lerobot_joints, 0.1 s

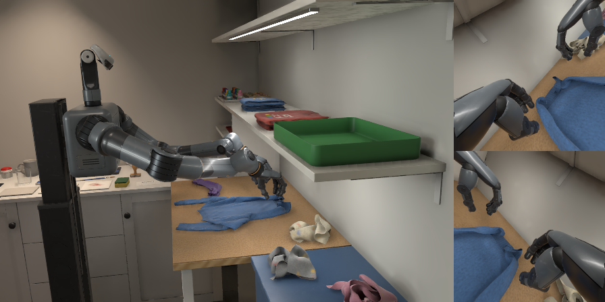R joints 57 51 -70 89 41 -35 49, 711 -114 931, 17 12 -98, 91 36 21, 26, tips 17 25 123, 25 68 125, 6 68 125, -15 69 121. L joints 38 25 -31 83 32 -54 15, 718 93 926, 17 -12 -98, -90 39 -20, 26, tips 16 -25 124, 25 -68 124, 6 -68 124, -15 -69 121. Torso joints 683. Base. Camera 320 -1634 1463, 14 97 -22, 99 -15 -4
{"right_j1.pos": 57.0, "right_j2.pos": 51.5, "right_j3.pos": -69.7, "right_j4.pos": 89.4, "right_j5.pos": 41.5, "right_j6.pos": -35.0, "right_j7.pos": 48.6, "right_grip.pos": 27, "right_thumb_x.pos": 17.2, "right_thumb_y.pos": 25.3, "right_thumb_z.pos": 123.4, "right_index_x.pos": 25.5, "right_index_y.pos": 68.3, "right_index_z.pos": 124.6, "right_middle_x.pos": 5.6, "right_middle_y.pos": 68.0, "right_middle_z.pos": 124.6, "right_ring_x.pos": -14.5, "right_ring_y.pos": 68.5, "right_ring_z.pos": 120.6, "left_j1.pos": 38.0, "left_j2.pos": 25.0, "left_j3.pos": -31.3, "left_j4.pos": 82.8, "left_j5.pos": 31.7, "left_j6.pos": -54.0, "left_j7.pos": 15.5, "left_grip.pos": 27, "left_thumb_x.pos": 16.3, "left_thumb_y.pos": -25.4, "left_thumb_z.pos": 123.8, "left_index_x.pos": 25.5, "left_index_y.pos": -68.3, "left_index_z.pos": 124.4, "left_middle_x.pos": 5.6, "left_middle_y.pos": -67.9, "left_middle_z.pos": 124.4, "left_ring_x.pos": -14.5, "left_ring_y.pos": -68.7, "left_ring_z.pos": 120.5, "t1.pos": 683.5, "forward.pos": 0.0, "left.pos": 0.0, "turn_left.pos": 0.0}

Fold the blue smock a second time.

{"right_j1.pos": 53.5, "right_j2.pos": 58.8, "right_j3.pos": -68.4, "right_j4.pos": 99.8, "right_j5.pos": 39.6, "right_j6.pos": -37.9, "right_j7.pos": 50.8, "right_grip.pos": 28, "right_thumb_x.pos": 17.3, "right_thumb_y.pos": 25.3, "right_thumb_z.pos": 123.4, "right_index_x.pos": 25.1, "right_index_y.pos": 68.3, "right_index_z.pos": 124.6, "right_middle_x.pos": 5.6, "right_middle_y.pos": 67.9, "right_middle_z.pos": 124.6, "right_ring_x.pos": -14.8, "right_ring_y.pos": 68.1, "right_ring_z.pos": 121.0, "left_j1.pos": 32.4, "left_j2.pos": 29.3, "left_j3.pos": -30.1, "left_j4.pos": 93.1, "left_j5.pos": 31.3, "left_j6.pos": -58.8, "left_j7.pos": 16.0, "left_grip.pos": 27, "left_thumb_x.pos": 16.4, "left_thumb_y.pos": -25.3, "left_thumb_z.pos": 123.8, "left_index_x.pos": 25.4, "left_index_y.pos": -67.9, "left_index_z.pos": 124.1, "left_middle_x.pos": 5.6, "left_middle_y.pos": -67.8, "left_middle_z.pos": 124.4, "left_ring_x.pos": -14.9, "left_ring_y.pos": -68.7, "left_ring_z.pos": 120.5, "t1.pos": 683.4, "forward.pos": 0.1, "left.pos": 0.0, "turn_left.pos": 0.0}
